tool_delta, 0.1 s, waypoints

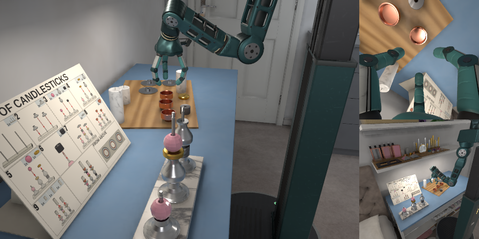R -40 350 1016, -4 100 0, 23 1 -97, 60, tips 0 -39 153, 33 19 153, -33 19 153. Base. Camera 1285, 0 45 89, 100 -1 0

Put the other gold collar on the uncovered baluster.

R507479505500501511500t500500500i500500500m500500500 B500500500
